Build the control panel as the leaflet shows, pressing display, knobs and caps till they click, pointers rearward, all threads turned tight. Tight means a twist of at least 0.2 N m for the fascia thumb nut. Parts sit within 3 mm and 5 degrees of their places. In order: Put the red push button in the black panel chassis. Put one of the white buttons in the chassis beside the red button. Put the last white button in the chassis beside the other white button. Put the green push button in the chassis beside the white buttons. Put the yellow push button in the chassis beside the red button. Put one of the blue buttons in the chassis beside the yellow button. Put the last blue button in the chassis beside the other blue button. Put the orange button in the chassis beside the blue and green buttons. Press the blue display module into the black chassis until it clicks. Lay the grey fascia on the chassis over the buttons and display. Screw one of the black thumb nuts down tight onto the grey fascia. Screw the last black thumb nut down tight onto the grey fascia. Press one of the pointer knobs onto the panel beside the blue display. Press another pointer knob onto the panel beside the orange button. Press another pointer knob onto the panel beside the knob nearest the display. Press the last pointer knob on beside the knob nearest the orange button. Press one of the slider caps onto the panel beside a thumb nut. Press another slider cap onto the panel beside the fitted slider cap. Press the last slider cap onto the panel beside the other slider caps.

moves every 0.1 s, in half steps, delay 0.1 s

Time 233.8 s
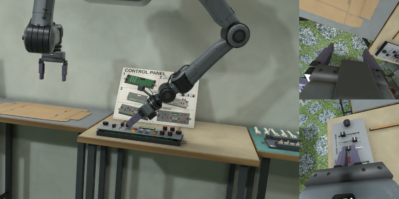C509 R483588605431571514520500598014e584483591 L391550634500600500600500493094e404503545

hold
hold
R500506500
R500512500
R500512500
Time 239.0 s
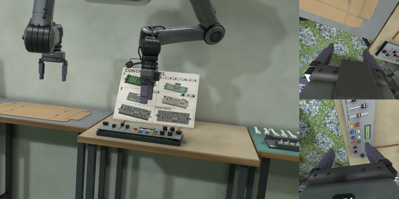C509 R500558587500600500519500598094e565481621 L391550634500600500600500493094e404503545

hold
hold
hold
hold
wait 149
done
